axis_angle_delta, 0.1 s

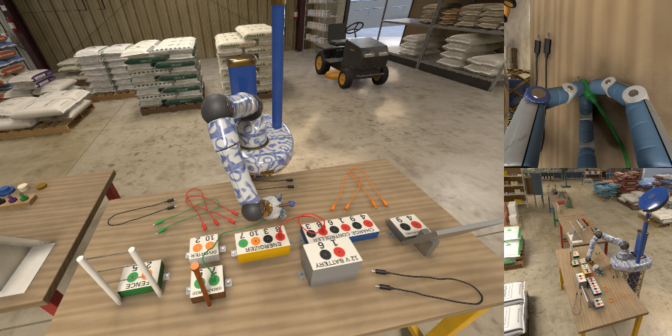R 353 61 14, -58 49 -65, 49 -42 -76, 10, tips 0 -13 145, 12 4 145, -13 4 145. Base. Camera 997 -111 714, -80 9 -60, 15 99 -6

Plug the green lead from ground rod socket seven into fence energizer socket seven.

position: 0.0 0.0 0.9; rotation: -0.08 -0.16 -0.98 0.2; gripper: 0.0; thumb: 0.0 0.3 -0.2; index: -1.0 -0.2 -0.4; middle: 0.9 -0.2 -0.4
base: 0.0 0.0 0.0
